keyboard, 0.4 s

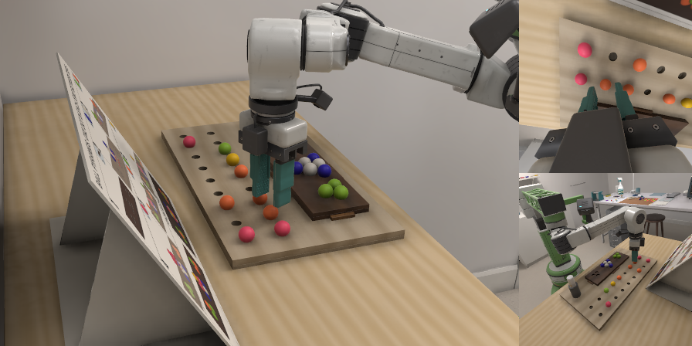R 24 472 897, 0 100 0, -70 0 72, 35. Camera 532, 1 44 90, 100 -1 0

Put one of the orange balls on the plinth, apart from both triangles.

> a1 f24 x15
